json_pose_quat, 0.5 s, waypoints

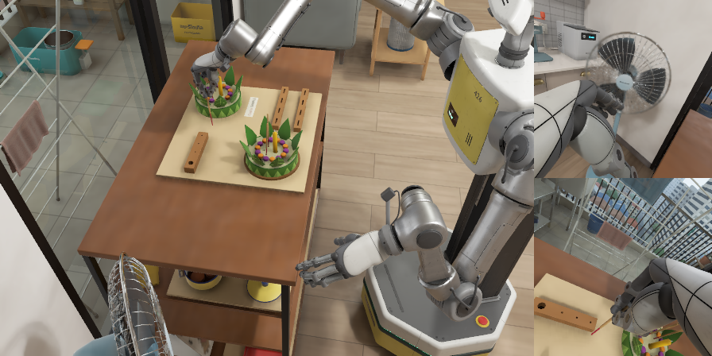R 799 -294 224, 2 -1 -100, 85 -52 2, 0, tips 17 44 134, 26 55 136, 7 56 135, -10 44 69. L 600 341 228, 50 -54 -68, -78 -62 -9, 104, tips 9 10 133, 25 -112 135, 6 -113 135, -11 -113 131. Camera 793 961 1155, -9 -68 -73, -99 16 -3
{"right": {"position": [0.799, -0.294, 0.224], "rotation": [0.008, 0.873, 0.488, 0.005], "gripper": 0.000, "thumb": [0.017, 0.044, 0.134], "index": [0.026, 0.055, 0.136], "middle": [0.007, 0.056, 0.135], "ring": [-0.010, 0.044, 0.069]}, "left": {"position": [0.600, 0.341, 0.228], "rotation": [0.136, 0.817, -0.415, 0.376], "gripper": 0.104, "thumb": [0.009, 0.010, 0.133], "index": [0.025, -0.112, 0.135], "middle": [0.006, -0.113, 0.135], "ring": [-0.011, -0.113, 0.131]}}

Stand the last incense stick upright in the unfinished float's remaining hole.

{"right": {"position": [0.686, -0.220, 0.261], "rotation": [0.026, 0.832, 0.554, 0.013], "thumb": [0.017, 0.045, 0.133], "index": [0.025, 0.054, 0.135]}, "left": {"position": [0.600, 0.341, 0.229]}}
